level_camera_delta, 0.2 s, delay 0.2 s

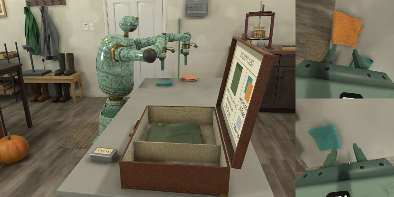R 101 389 1922, 0 100 0, -13 0 -99, 50. L 309 394 2145, 0 100 1, -16 1 -99, 50. Base. Camera 546, -1 31 95, 100 4 0

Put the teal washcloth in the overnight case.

R500500499 L500500499500500500500 B500512500
